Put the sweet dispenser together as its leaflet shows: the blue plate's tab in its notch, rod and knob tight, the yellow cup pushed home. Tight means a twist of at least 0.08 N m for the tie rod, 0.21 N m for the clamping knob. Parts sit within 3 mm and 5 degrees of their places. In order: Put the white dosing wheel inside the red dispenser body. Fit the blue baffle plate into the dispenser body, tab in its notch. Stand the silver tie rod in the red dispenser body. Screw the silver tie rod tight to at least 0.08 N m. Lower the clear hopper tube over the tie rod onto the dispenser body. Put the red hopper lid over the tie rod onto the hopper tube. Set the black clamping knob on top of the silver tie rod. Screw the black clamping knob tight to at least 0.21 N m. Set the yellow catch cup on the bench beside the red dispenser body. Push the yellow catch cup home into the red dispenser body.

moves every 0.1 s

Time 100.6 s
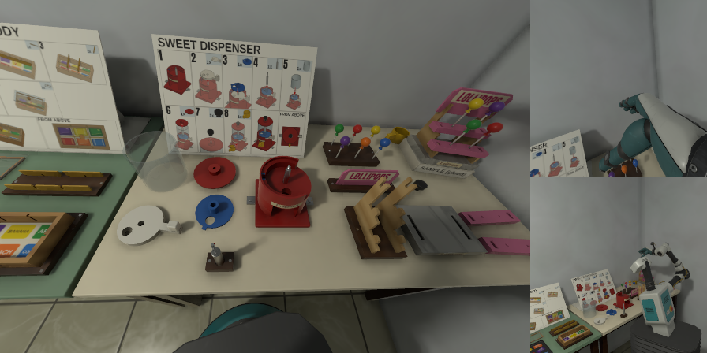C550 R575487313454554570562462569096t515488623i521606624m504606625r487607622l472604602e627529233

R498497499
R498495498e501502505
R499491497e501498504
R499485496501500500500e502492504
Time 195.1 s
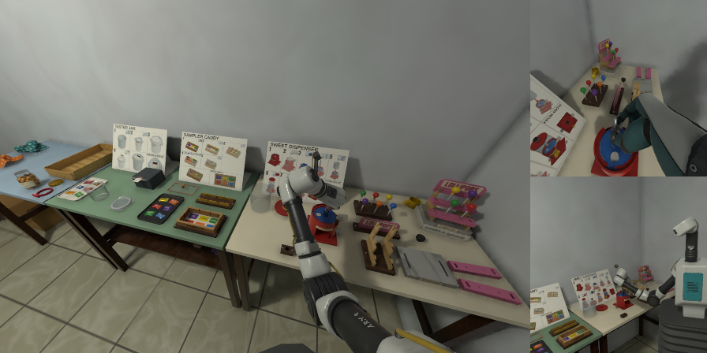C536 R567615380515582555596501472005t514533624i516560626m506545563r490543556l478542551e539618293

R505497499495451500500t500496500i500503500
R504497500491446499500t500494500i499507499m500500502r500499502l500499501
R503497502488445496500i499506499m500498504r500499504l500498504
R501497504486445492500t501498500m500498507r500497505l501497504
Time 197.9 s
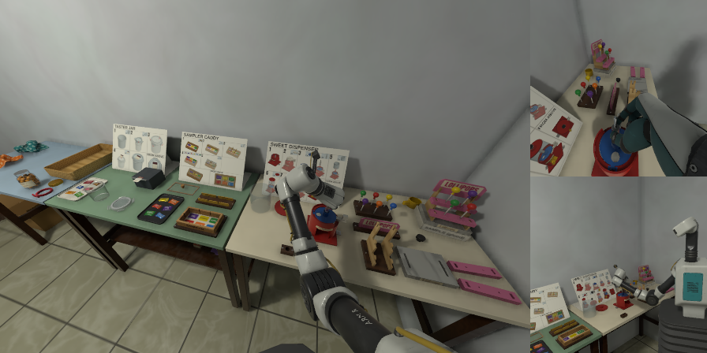C536 R566615380524582552591500458003t514534623i516559625m507544567r490540559l479540553e537616296

hold
Rt503511497i502486496m500500497l500501498
Rr499501499
hold
hold
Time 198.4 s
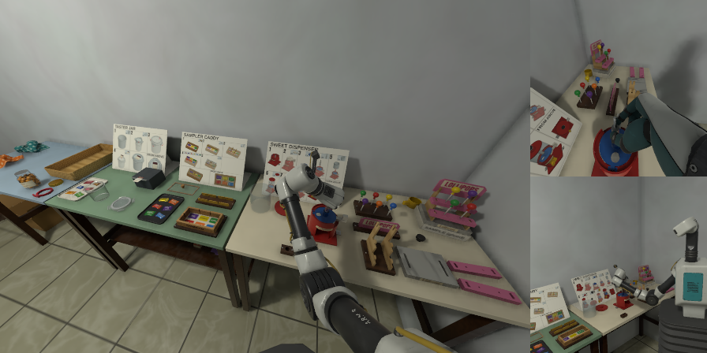C536 R566615380524582552591500458004t514533624i516559626m507545563r490542556l478541551e536616296

Rm500501499r500501499l500501500
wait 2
R501497498501489500500t502506498i501493497
R502497498501475500500t500501500i500499500
R505497498500461500500t500498500i500502500m500499500
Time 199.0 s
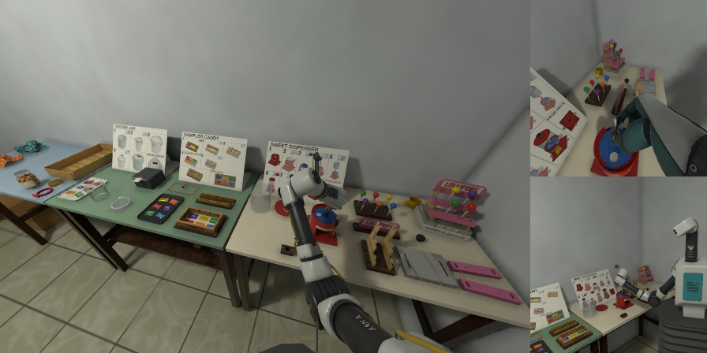C536 R567615380516582555596500472005t514533624i516560626m507546563r490542556l478542551e539619293

R506497499498451500500t500496500i500504500
R505497500494448499500t500494500i499507500m500500502r500499502l500499501
R503497501490448497500t500494500i499505500m500500504r500499504l501498505
R501497503488448494500t501498500m500499504r500499503l500499504
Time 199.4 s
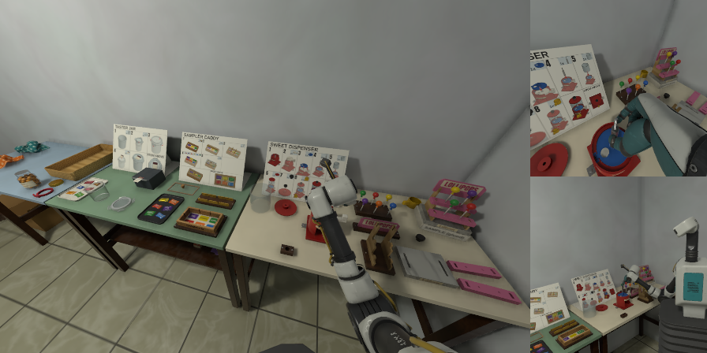C536 R567615380478587544589500546014t514526624i515566626m507545566r490541559l478540554e563622284

R500497503488446491500m499499507r500499506
R499497503489445488500m499500504l501498503
R499497503490445487500m500501504r500499505l501498503
R498497503493445486500m500500502r500500502l501499503
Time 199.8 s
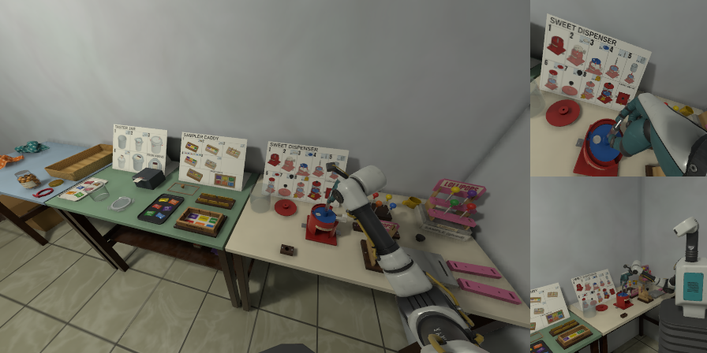C536 R566615381473596510534500594014t515527624i515567626m506544571r490540565l479538558e588609283

R498497503497446487500m500500502r500500502
R499498502500447490500m500500502r500500501
R500498501501448495500m500500502
R500498501501448498500l500500501
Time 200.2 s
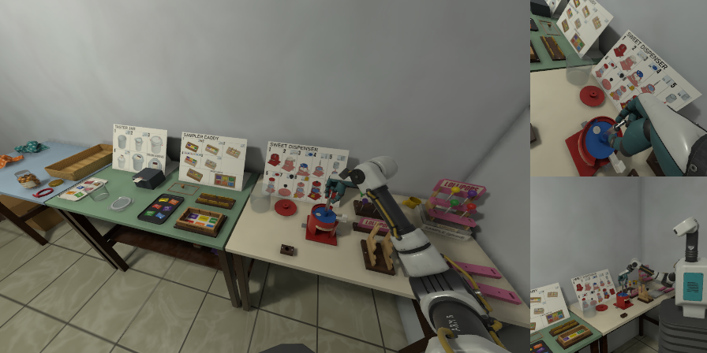C536 R566615381484598493463501593013t515527624i515567626m506544573r490540566l479539559e594599288

R500498501500449500500
R498498501500450500500
R497498500500463500500
R497498499501482500500
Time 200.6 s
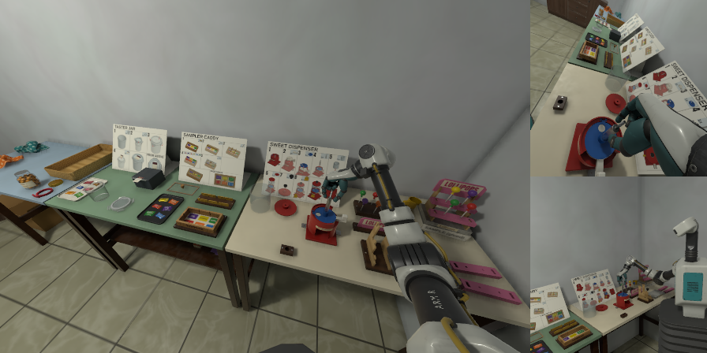C536 R566615381490598485418500558013t515527624i515567626m506544574r490540566l479539560e586594300

hold
hold
hold
hold
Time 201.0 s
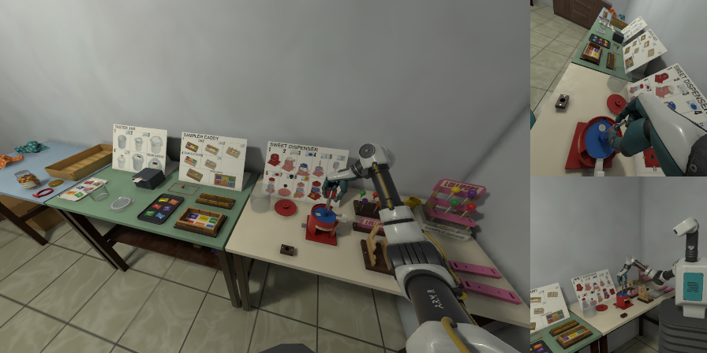C536 R566615381490598486418500557013t515527624i515567626m506544574r490540566l479539560e585593301

hold
hold
R499498499
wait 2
Rt500504501i501494500
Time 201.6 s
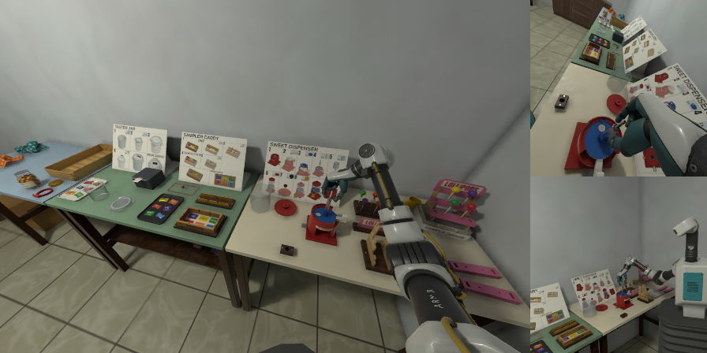C536 R566615381490598486418500557013t515527624i515567626m506544574r490540566l479539560e585593301

hold
R499499499500501500500t500504500i501493500
R499499499500502500500t500506500i500494500
R499498498500505500500t500506500
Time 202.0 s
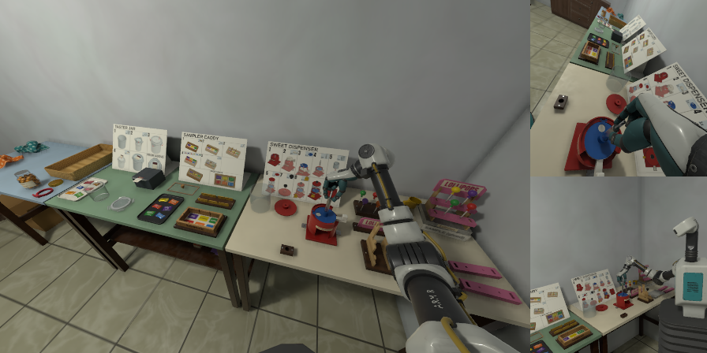C536 R566615381490598486419500559005t515532625i515560626m506544574r490540566l479539560e585594301

R500498498500510500500t500501499i500496499
R500499498500522500500t502517494i503481493m500500499r500500498l500501499
R500498497500532500500t505532485i507467482m500500497r500500497l501500497
R500498497500538500500t506542477i509459473r500500497l501500497
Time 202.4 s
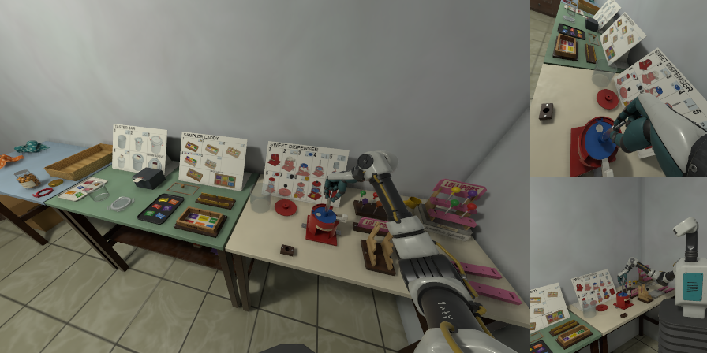C536 R566615381486598489442500581002t513534624i516558626m506544572r490540564l479539558e591596294

R500498497500539500500m500500497r500500497l501501497
R500497497500540500500i509460474m500500497r500500497l501501497
R500497498501540500500t510539478m500500497r500500497
R501497498500541500500t513538479m500500497r500500497l500500498
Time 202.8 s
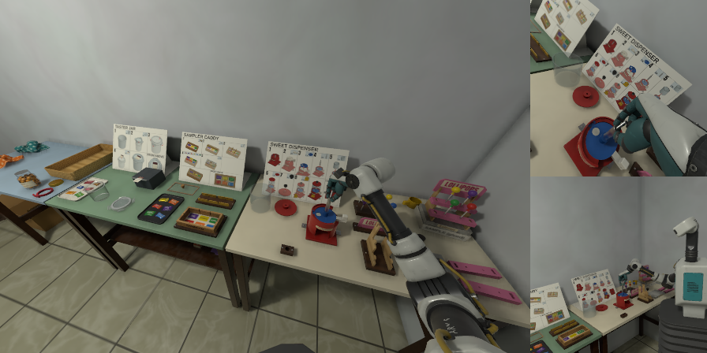C536 R566615381482598497485500599000t508536623i517558626m506544569r490540561l479540555e593602286

R501497498500540500500
R501497498500540499500t516537479m500500497r500501497l500500498
R501497497500539499500
R500498498500497500500t520537479m500500497l500501498
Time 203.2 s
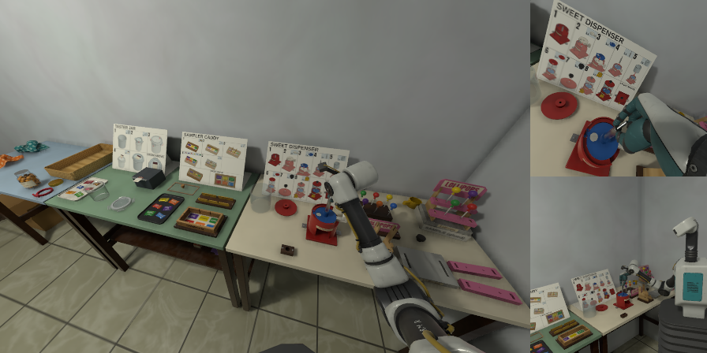C536 R566615381483598508540500591000t503538621i518557625m506544565r490541557l479540552e579612288

hold
Rt523537479i508462475m500501498r499501499l500501499
hold
hold
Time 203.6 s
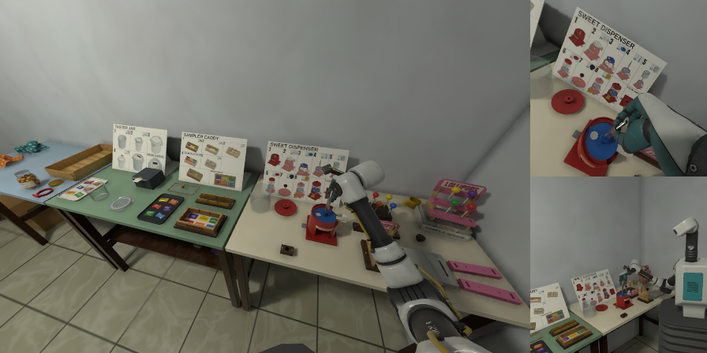C536 R566615381482598504523500597000t507537622i517557625m506545563r490542556l478541551e585609286

R499498499500501500500t521538478r500502499l500501500
R500498499500502500500t521535481i507464478
R500498498500503500500t522534482i507466480
R500498498500504500500t522532483i506467481
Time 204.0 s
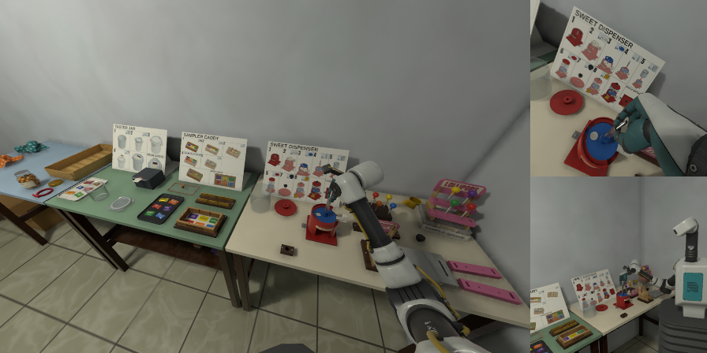C536 R566615381482598505525499597000t507536622i517557625m506545563r490543556l478542551e584609286

Rt523532484i506468482
Rt523531484i506469483
R499498498499501499500t522531485i506469484
Rt521531485i506470484
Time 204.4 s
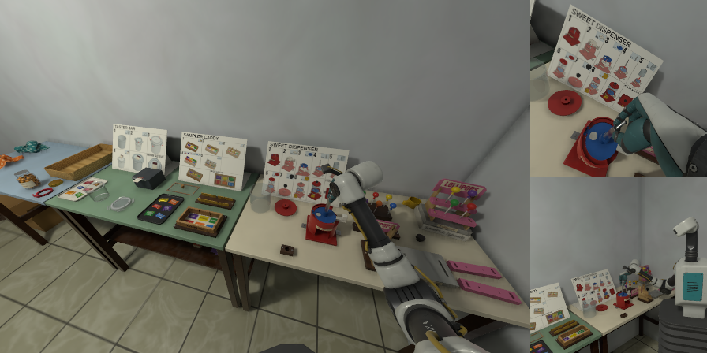C536 R566615381482598505527500596001t510535623i516558626m506545563r490543556l478542551e583610287

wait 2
Rt511516495i502484494
R499497498t500501500i501500500
Rt500498500i500502500
R499495499t501496500i500504500
